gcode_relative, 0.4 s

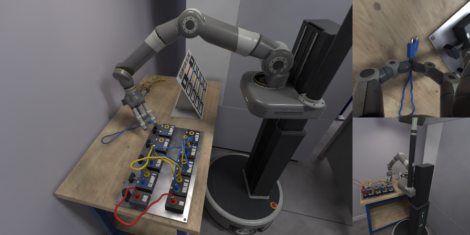R 687 -6 46, -22 10 -97, -58 78 22, 0, tips 0 -12 159, 30 109 169, 0 9 161, -30 105 172. Base. Camera 430 793 747, 6 -76 -65, -100 -6 -2

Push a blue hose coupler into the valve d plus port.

G91 G1 X-0.2 Y-0.1 Z4.8 A0.1 B0.3 C0.0 S0.0
M100 (index) 0.0 -8.5 5.2
M100 (middle) 0.0 1.0 1.1
M100 (ring) 0.0 -4.5 2.6
